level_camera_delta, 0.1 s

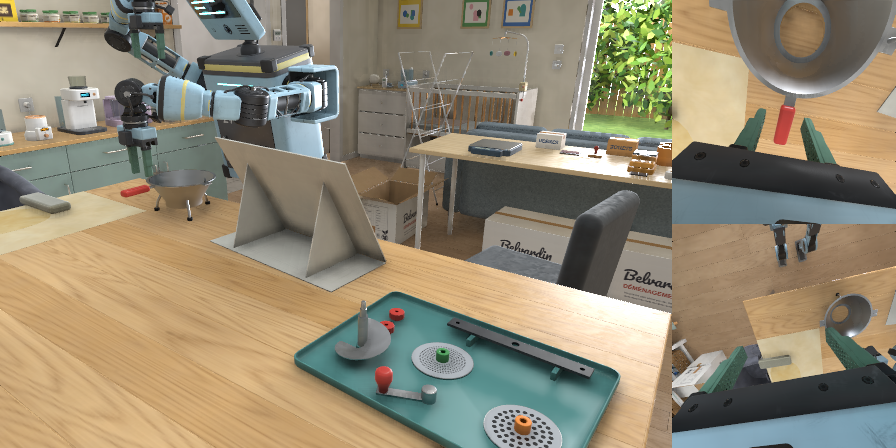R -591 56 1701, 0 100 0, 82 0 -57, 110. L -532 347 1366, 0 100 0, 80 0 -60, 50. Base. Camera 498, 0 35 94, 100 0 0

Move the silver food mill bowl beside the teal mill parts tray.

R500500500 L501526493500498500500 B500500500
